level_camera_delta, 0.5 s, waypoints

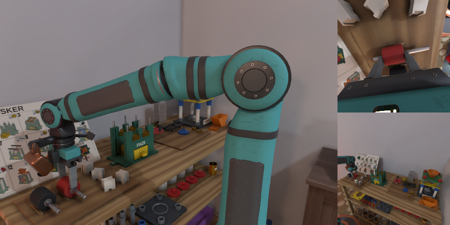R -322 403 667, 0 100 0, 78 0 -63, 56. Base. Camera 464, 0 26 97, 100 0 0

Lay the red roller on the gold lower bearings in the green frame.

R556384616500501499490 B500500500
